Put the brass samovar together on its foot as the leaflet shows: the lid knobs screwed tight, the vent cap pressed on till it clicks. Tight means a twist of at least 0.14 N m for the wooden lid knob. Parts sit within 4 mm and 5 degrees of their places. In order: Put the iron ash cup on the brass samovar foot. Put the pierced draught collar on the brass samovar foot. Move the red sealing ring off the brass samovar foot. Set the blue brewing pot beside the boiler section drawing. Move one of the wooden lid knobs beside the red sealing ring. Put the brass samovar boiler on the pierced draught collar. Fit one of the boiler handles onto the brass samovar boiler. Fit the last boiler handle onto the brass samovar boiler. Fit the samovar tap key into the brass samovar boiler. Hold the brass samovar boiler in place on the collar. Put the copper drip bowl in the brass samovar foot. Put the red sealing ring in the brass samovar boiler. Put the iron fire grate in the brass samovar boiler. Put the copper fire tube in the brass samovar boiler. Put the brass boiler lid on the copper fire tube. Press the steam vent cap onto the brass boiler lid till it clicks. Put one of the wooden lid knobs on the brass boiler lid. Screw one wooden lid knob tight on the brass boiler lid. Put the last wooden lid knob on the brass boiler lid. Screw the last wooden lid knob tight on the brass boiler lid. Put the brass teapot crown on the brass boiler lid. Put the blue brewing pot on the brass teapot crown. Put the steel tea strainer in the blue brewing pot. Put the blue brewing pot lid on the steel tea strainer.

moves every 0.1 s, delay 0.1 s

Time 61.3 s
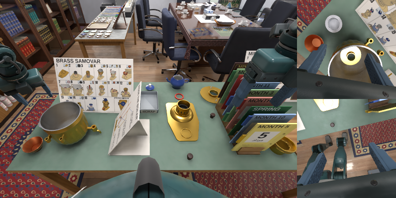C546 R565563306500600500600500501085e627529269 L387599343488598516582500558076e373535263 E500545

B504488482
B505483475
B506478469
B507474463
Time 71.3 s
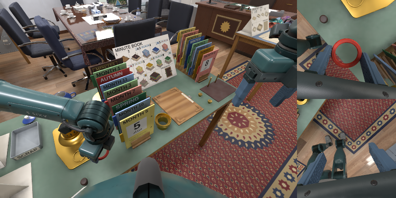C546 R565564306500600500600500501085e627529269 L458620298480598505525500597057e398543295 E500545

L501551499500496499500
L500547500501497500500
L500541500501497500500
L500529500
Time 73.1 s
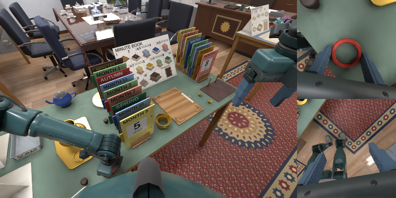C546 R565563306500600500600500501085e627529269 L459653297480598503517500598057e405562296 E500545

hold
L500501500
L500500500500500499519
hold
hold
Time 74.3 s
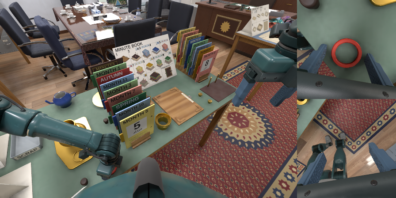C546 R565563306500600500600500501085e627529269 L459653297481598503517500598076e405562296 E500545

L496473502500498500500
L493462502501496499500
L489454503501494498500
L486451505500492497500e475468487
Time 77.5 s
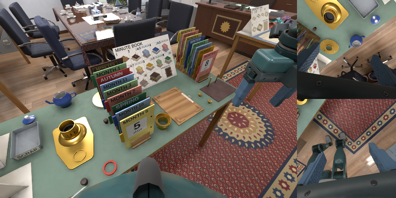C546 R565564306500600500600500501085e627529269 L371548328509596525407499537101e369530249 E500545

L460533516505484499500
L464538515505485499500
L466542513505486500500
L468544512505487501503
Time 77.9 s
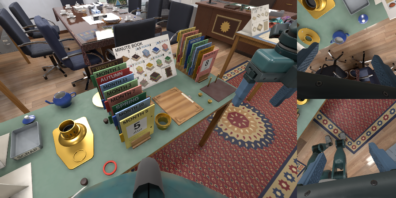C546 R565564306500600500600500501085e627529268 L354561334505594533401500514105e368534247 E500545

L469545512505488501500
L471544513505488500500
L473542512505489500500
L476537510504490500500
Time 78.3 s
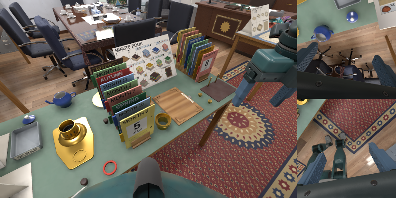C546 R565563306500600500600500501085e627529269 L340579338498592539400500495108e368537248 E500545

L482527507503492500500
L489517505502495501500
L496508503
hold
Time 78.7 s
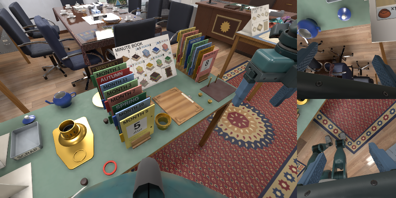C546 R565563306500600500600500501085e627529268 L332591341493590542401500483108e369539251 E500545

hold
hold
B500500499
B498502490
B496504475
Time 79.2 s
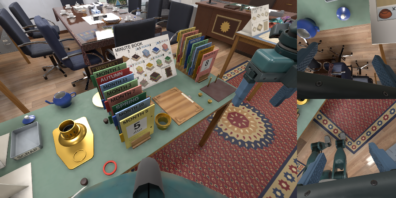C546 R565563306500600500600500501085e627529268 L332592342492590542402500483108e369539251 E500545

B493506457
B492508444
B491510437
B491510436
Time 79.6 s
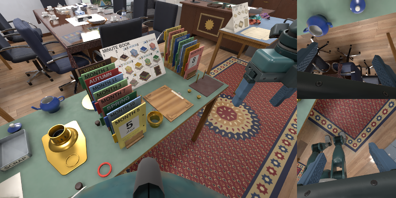C546 R565564306500600500600500501085e627529265 L332592342492590543402500483108e369539254 E500545

B491509441
B493507453
B495504469
B498502486
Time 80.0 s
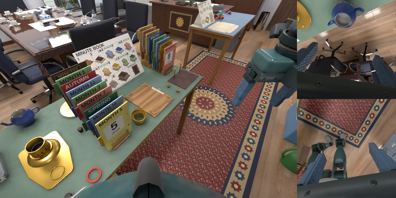C546 R565563306500600500600500501085e627529269 L332592342492590542402500483108e369539251 E500545

hold
hold
hold
hold
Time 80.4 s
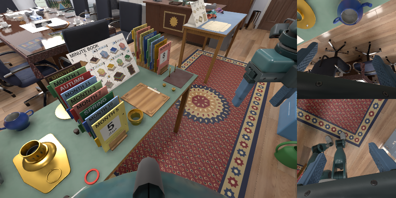C546 R565563306500600500600500501085e627529268 L332592342492590542402500482108e369539251 E500545

hold
R500505500e500505500 L500505500e500505500
R500512500e500512500 L500512500e500512500
R500520500e500519500 L500520500e500519500
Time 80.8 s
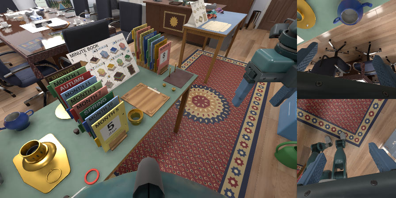C546 R565564306500600500600500501085e627529269 L332592342492590543402500483108e369539251 E500545

R500525500e501522499 L500525500e500522500
R500525500e501522499 L500525500e500521500
R500521500e500520500 L500521500e500519500
R500519500e500520500 L500519500e500519500
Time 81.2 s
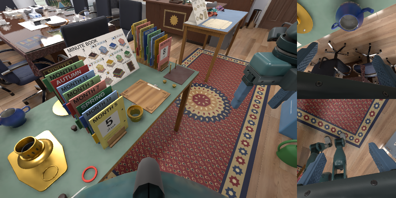C546 R565565305500600500600500501085e627530268 L332594341492590542402500483108e369540251 E500545

R500520500e500521500 L500520500e500521500
R500521500e500522500 L500521500e500522500
R500518500e499520501 L500518500e500521500
R500511500e499515501 L500511500e500516500
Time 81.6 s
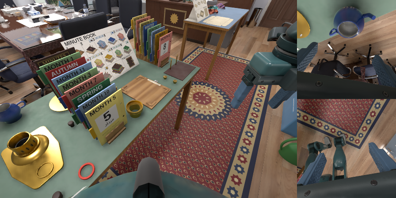C546 R565565305500600500600500501085e627530268 L332593342492590543402500483108e369539251 E500545

R500503500
hold
R500500500
hold
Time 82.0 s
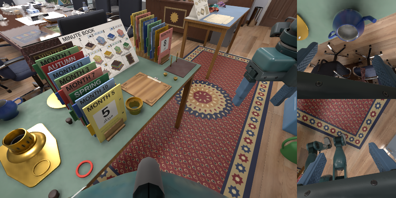C546 R565563306500600500600500501085e627529269 L332591342492590543402500483108e369539251 E500545

hold
L500506500
L500513499
L500522498
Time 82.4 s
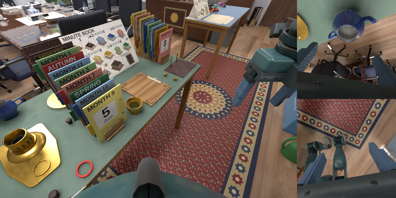C546 R565563306500600500600500501085e627529269 L332593342492590542402500482108e369540251 E500545

L500527498
L500524498
L500516499
L500508499
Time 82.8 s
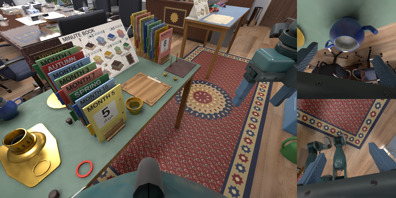C546 R565563306500600500600500501085e627529268 L332602341492590542402500482108e369541251 E500545

hold
hold
hold
L500505501500501500500
L499510503500503499500
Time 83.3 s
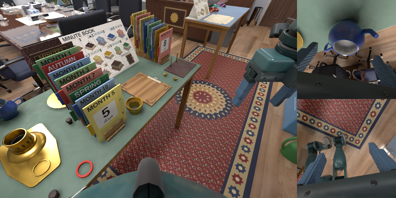C546 R565563306500600500600500501085e627529268 L332604341492590542402500483108e369542251 E500545

L499517506500505499500
L499521509501506500500
L499523511
L499523511500501500500
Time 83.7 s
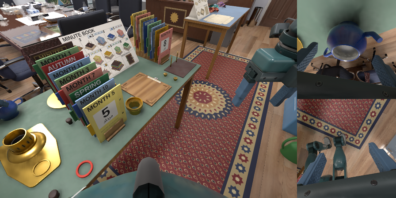C546 R565563306500600500600500501085e627529268 L331612343496590544401500490108e371545258 E500545

L500522511
L500520509
L500515507
L499510505
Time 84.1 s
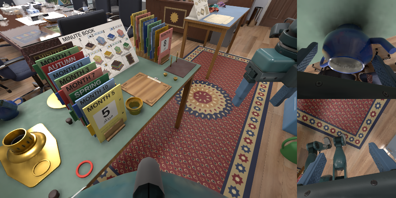C546 R565563306500600500600500501085e627529268 L331620347496590543401501490108e374549265 E500545

hold
hold
L500500500
hold
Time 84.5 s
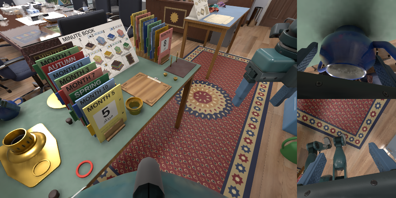C546 R565563306500600500600500501085e627529269 L331622349496590543401500490108e376551267 E500545

L500501500500500500460
L500500500500500500460
L500500500500500500460
L500500500500500500460
L500499500500500500490
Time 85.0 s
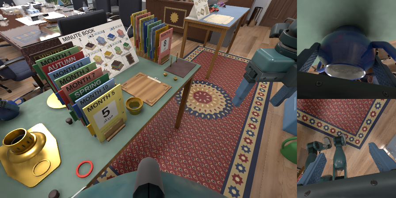C546 R565563306500600500600500501085e627529268 L331623349496590543401500490099e376551267 E500545

L500493500500500500490
L500485499500500500490
L500473498
L500466497
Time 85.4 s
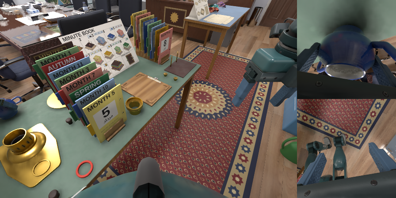C546 R565563306500600500600500501085e627529268 L331619348496590543401500490099e375550266 E500545

L500470498
L500480499
L500490500
hold
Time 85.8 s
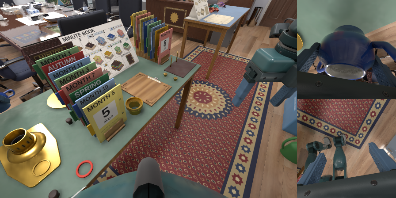C546 R565563306500600500600500501085e627529268 L331608348496590543401500490099e372545262 E500545

hold
L501499500
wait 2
L504494499
L510488498500499500500
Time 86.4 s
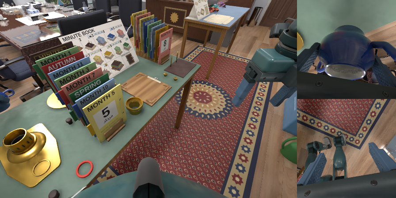C546 R565563306500600500600500501085e627529268 L331607347496590543401500490099e372544261 E500545

L519478496500497500500
L528471494500496500500
L534464494500496500500
L537461494500495500500
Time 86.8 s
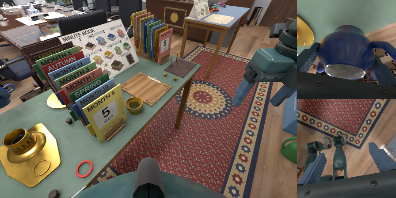C546 R565563306500600500600500501085e627529269 L342596346493590543401500485099e369540251 E500545

L537460493500495499500
L538460493500495499500
L538460493500495499500
L538460493500495500500
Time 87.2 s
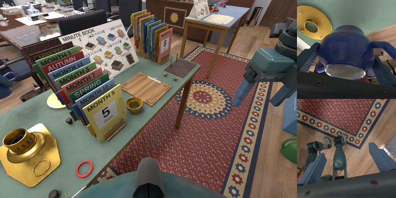C546 R565563306500600500600500501085e627529269 L356581343490590542402500478099e368538246 E500545

L538461493500495500500
L539460493500496499500e502490504
L539460493500496499500
L538460493500495499500
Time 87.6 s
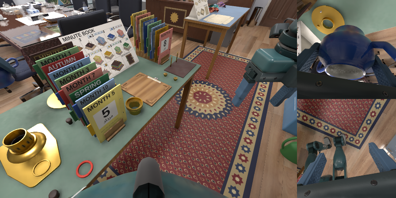C546 R565564306500600500600500501085e627529268 L374563340487590542405500470099e368535247 E500545

L539461494499495500500
L539461494499495500500
L541462493499495500500
L542465492500495499500
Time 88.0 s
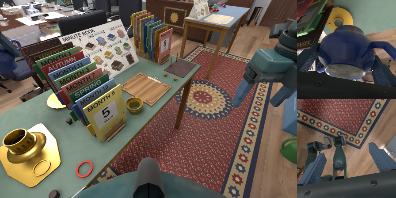C546 R565564306500600500600500501085e627529268 L388549338484590540407500463099e370531252 E500545

L546470491500495499500e512477520
L548476491500494500500
L551483491500494500500
L553490490500494499500
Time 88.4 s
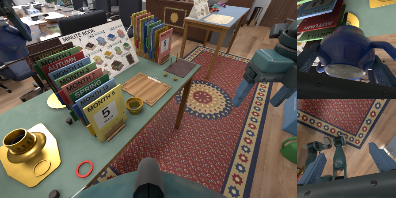C546 R565564306500600500600500501085e627529269 L411536334480590539411500454099e376520264 E500545

L553497490500494499500
L554502490499494500500e523473520
L554506490499494500500e526467516
L553506489500493500500e530469517
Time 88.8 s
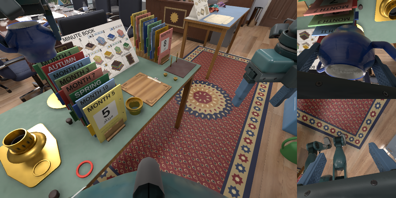C546 R565564306500600500600500501085e627529268 L434536330477590536416500446099e386509273 E500545

L553507489500493499500e534470517
L553507490500494499500e537472517
L553507490500494499500e541478520
L552507490500494500500e543483521
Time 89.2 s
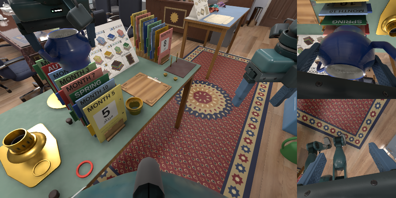C546 R565563306500600500600500501085e627529268 L454539326474590535421500439099e397500279 E500545

L549507490500494500500
L544506491500495499500
L532503493500496499500
L520502496
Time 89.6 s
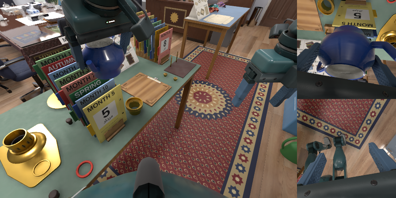C546 R565564306500600500600500501085e627529268 L473542323471590532426500433099e415494287 E500545

L509501498500499500500
hold
L500499500
hold
B500500501
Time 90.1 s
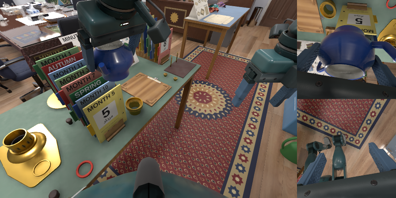C546 R565564306500600500600500501085e627529268 L477543322471590531427500431099e420493289 E500545

B501498505
B503494514
B506489525
B508485536
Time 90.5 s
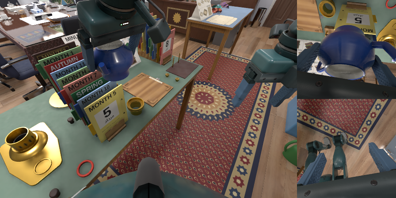C546 R565564306500600500600500501085e627529267 L477543322471590532427500431099e421493289 E500545

B510481546
B512478554
B514475561
B516473568
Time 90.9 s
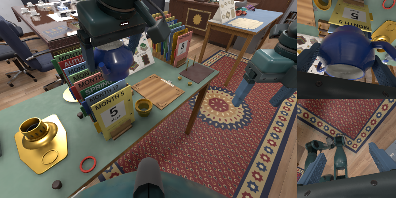C546 R565564306500600500600500501085e627529269 L477543322471590532427500431099e420493289 E500545

B517470574
B518469578
B519468580
B519467581
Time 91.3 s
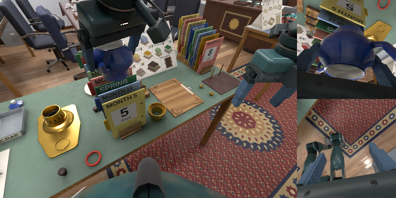C546 R565564306500600500600500501085e627529269 L477543322471590532427500431099e420493289 E500545

B519467580
B519468579
B518469577
B517471572
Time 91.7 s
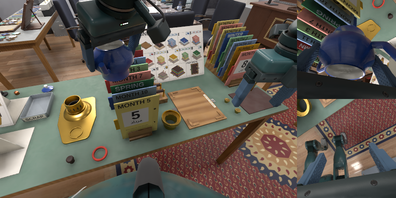C546 R565564306500600500600500501085e627529268 L477543322471590531427500431099e420493289 E500545

B515473566
B513476559
B512480552
B510483543
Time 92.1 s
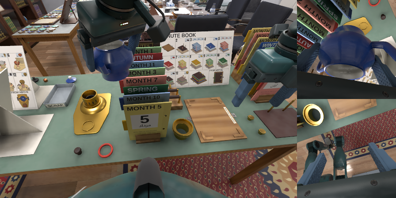C546 R565564306500600500600500501085e627529265 L477543322471590531427500431099e420493290 E500545

B507487533
B504491522
B502495512
hold
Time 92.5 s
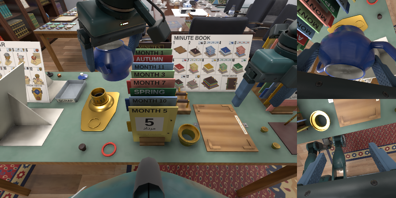C546 R565564306500600500600500501085e627529268 L477543322471590531427500431099e420493289 E500545

hold
hold
L496504499
L490510499
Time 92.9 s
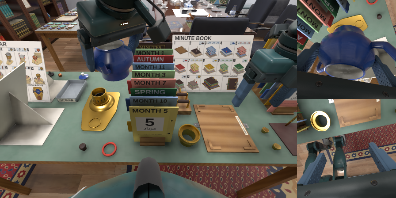C546 R565564306500600500600500501085e627529268 L477543322471590532427500431099e420493289 E500545

L480520500
L471528499
L465534498
L463536498
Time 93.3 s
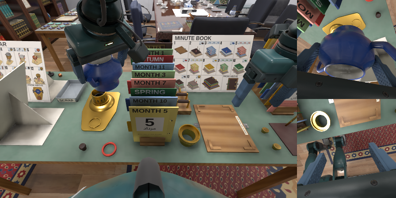C546 R565564306500600500600500501085e627529268 L467553322471590532427500431099e412497288 E500545

L462538498
L462538498
L462537498
L462537498e468523483
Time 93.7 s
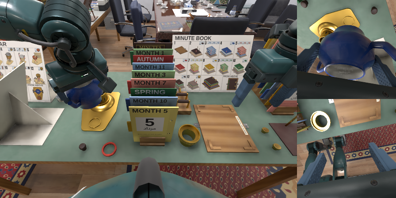C546 R565564306500600500600500501085e627529268 L451569321471590532427501431099e398507285 E500545

L461538498e469523480
L462538498
L462538498500501501500
L462537498
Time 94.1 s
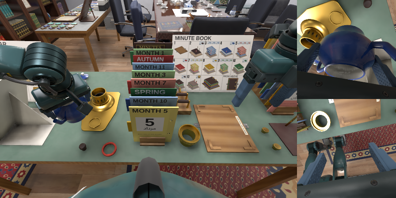C546 R565564306500600500600500501085e627529268 L435586320471590531427500432099e384518277 E500545

L462537498
L462537498
L462538498
L463538498e484526471
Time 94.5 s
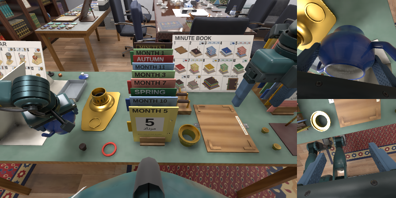C546 R565564306500600500600500501085e627529268 L418603319471590532427500432099e375530265 E500545

L466535498e487525473
L471531498e491516479
L483523500
L494516500
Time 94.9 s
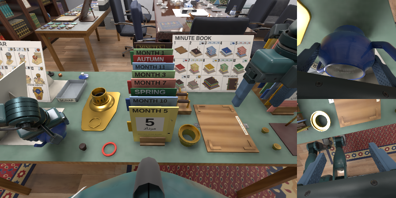C546 R565564306500600500600500501085e627529268 L404618318471590532427500432099e370540254 E500545

L500508500
hold
hold
L501500500
L501502500
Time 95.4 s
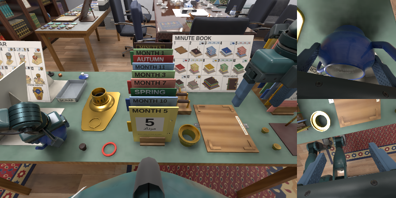C546 R565564306500600500600500501085e627529268 L404621318471590532427500432099e370540255 E500545

L501504500501500500500
Re500500500 L501505500e500506500
L501505500
L500503500
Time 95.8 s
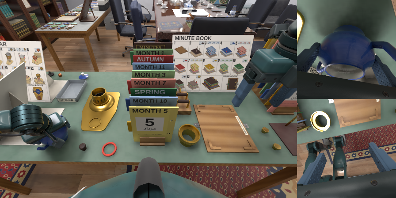C546 R565564306500600500600500501085e627529268 L405623318471590532427501432099e370542255 E500545

L500502500
hold
hold
L500500500
L500500500500500499514
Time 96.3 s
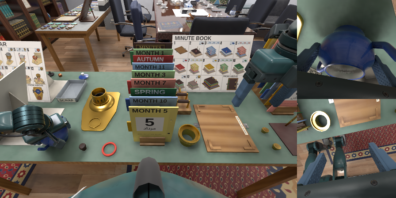C546 R565564306500600500600500501085e627529268 L404623318470590532427500432099e370542256 E500545

hold
hold
hold
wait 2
L500494500
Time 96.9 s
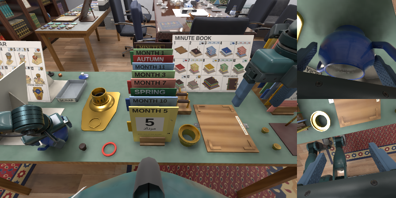C546 R565564306500600500600500501085e627529268 L404623318471590532427501432110e370542255 E500545

L500486500
L500476500
L502468501500499500496
L510465506498497498500
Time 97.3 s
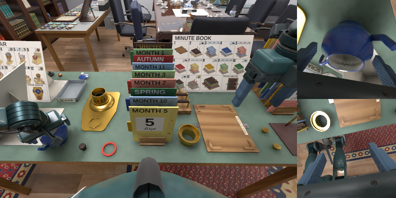C546 R565564306500600500600500501085e627529268 L404617318471590532427501432110e369541253 E500545

L519468512496494495491
L528476518494491492500
L534485521493488490493e518486541
L537490523492488490500e522487543
